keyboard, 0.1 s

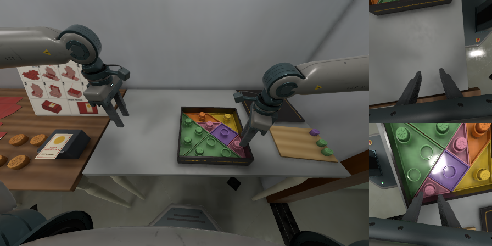R 244 422 284, 0 100 1, 39 -1 92, 39. L -246 358 336, 0 100 0, -4 0 -100, 49. Base. Camera 1289, 0 75 66, 100 0 0

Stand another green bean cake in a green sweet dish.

R> d23 s2 q4
